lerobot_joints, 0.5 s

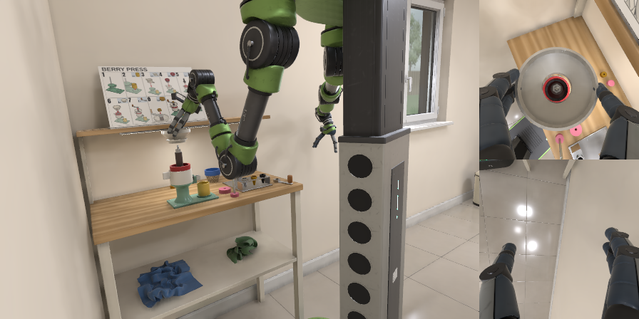R joints 57 67 15 159 105 122, 424 -768 975, 16 14 -98, 99 -7 15, 126, tips 0 -75 146, 12 74 147, -12 74 147. L joints -8 22 133 2 -103 131, 577 207 1186, 41 40 -82, 70 -72 0, 106, tips 0 60 146, 12 -63 147, -12 -63 147. Torso joints 669. Base. Camera -379 835 1255, 69 -70 -18, -72 -69 -7
{"right_j1.pos": 57.2, "right_j2.pos": 66.5, "right_j3.pos": 14.5, "right_j4.pos": 159.1, "right_j5.pos": 105.3, "right_j6.pos": 122.0, "right_grip.pos": 100, "right_thumb_x.pos": 0.0, "right_thumb_y.pos": -74.9, "right_thumb_z.pos": 145.6, "right_index_x.pos": 11.5, "right_index_y.pos": 73.6, "right_index_z.pos": 146.7, "right_middle_x.pos": -11.5, "right_middle_y.pos": 73.6, "right_middle_z.pos": 146.7, "left_j1.pos": -8.2, "left_j2.pos": 21.9, "left_j3.pos": 132.6, "left_j4.pos": 2.5, "left_j5.pos": -103.3, "left_j6.pos": 130.9, "left_grip.pos": 84, "left_thumb_x.pos": 0.0, "left_thumb_y.pos": 60.5, "left_thumb_z.pos": 145.6, "left_index_x.pos": 11.5, "left_index_y.pos": -63.1, "left_index_z.pos": 146.8, "left_middle_x.pos": -11.5, "left_middle_y.pos": -62.6, "left_middle_z.pos": 146.8, "t1.pos": 669.5, "forward.pos": 0.0, "left.pos": 0.0, "turn_left.pos": 0.0}

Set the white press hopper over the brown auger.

{"right_j1.pos": 57.2, "right_j2.pos": 66.5, "right_j3.pos": 14.5, "right_j4.pos": 159.1, "right_j5.pos": 105.3, "right_j6.pos": 122.0, "right_grip.pos": 100, "right_thumb_x.pos": 0.0, "right_thumb_y.pos": -74.8, "right_thumb_z.pos": 145.6, "right_index_x.pos": 11.5, "right_index_y.pos": 73.6, "right_index_z.pos": 146.8, "right_middle_x.pos": -11.5, "right_middle_y.pos": 73.6, "right_middle_z.pos": 146.8, "left_j1.pos": -7.6, "left_j2.pos": 16.4, "left_j3.pos": 131.0, "left_j4.pos": 3.7, "left_j5.pos": -96.8, "left_j6.pos": 131.4, "left_grip.pos": 72, "left_thumb_x.pos": 0.0, "left_thumb_y.pos": 36.2, "left_thumb_z.pos": 146.8, "left_index_x.pos": 11.5, "left_index_y.pos": -41.1, "left_index_z.pos": 148.9, "left_middle_x.pos": -11.5, "left_middle_y.pos": -40.6, "left_middle_z.pos": 148.8, "t1.pos": 669.5, "forward.pos": 0.0, "left.pos": -0.1, "turn_left.pos": 0.0}
